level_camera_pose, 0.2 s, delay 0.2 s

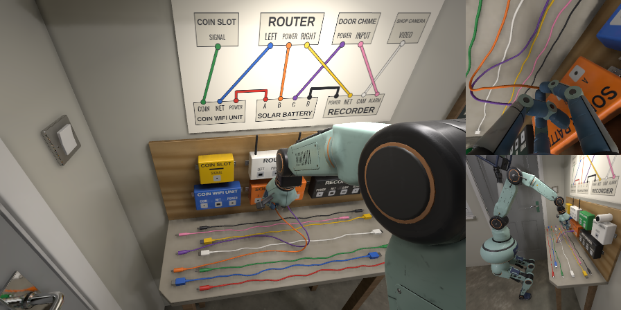R 145 552 503, -3 96 29, -13 -29 95, 12, tips 0 28 100, 7 -2 143, -7 -2 143. Base. Head -8 34. Camera 1428, 0 56 83, 100 0 0
R536638376497596529487471595012t500500500i500500500m500500500 B500500500 E500500

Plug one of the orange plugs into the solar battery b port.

R536638376497595530487470595020t500500502i481503490m520502490 E500501
